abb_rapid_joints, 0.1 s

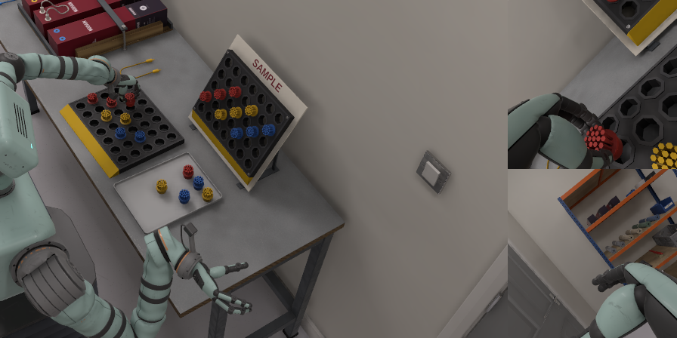R joints 23 17 5 144 82 123 -114, 387 -422 1234, 89 -45 -8, -46 -89 0, 81, tips 13 -10 103, 18 89 104, 3 90 105. L joints 39 71 -56 68 74 -33 36, 541 524 869, 5 1 -100, -98 -19 -5, 22, tips 12 -21 105, 21 -56 105, 5 -55 105. Torso joints 319. Base. Camera -73 -952 2491, 40 49 -78, 85 -52 11
T_ROB_R: MoveAbsJ [23.1,17.2,5.1,143.7,81.8,122.6,-114.3], vmax, fine, tool0;
T_ROB_R: g_MoveTo 80.6;
T_ROB_R: Set_thumb [12.6,-10.3,103.3];
T_ROB_R: Set_index [17.8,89.0,104.3];
T_ROB_R: Set_middle [3.4,89.6,105.3];
T_ROB_L: MoveAbsJ [38.8,70.6,-55.9,67.6,73.8,-32.6,36.4], vmax, fine, tool0;
T_ROB_L: g_MoveTo 21.9;
T_ROB_L: Set_thumb [12.3,-21.0,104.5];
T_ROB_L: Set_index [20.5,-55.6,105.4];
T_ROB_L: Set_middle [5.3,-55.3,105.4];
Set_torso [318.8];
Set_base [0.0,0.0,0.0];

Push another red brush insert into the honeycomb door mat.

T_ROB_L: MoveAbsJ [38.8,69.9,-56.0,66.6,74.5,-32.6,35.8], vmax, fine, tool0;
T_ROB_L: g_MoveTo 6.9;
T_ROB_L: Set_thumb [14.5,-37.9,99.8];
T_ROB_L: Set_index [19.0,-46.2,102.6];
T_ROB_L: Set_middle [5.2,-46.7,102.4];
Set_base [0.0,-0.1,0.0];
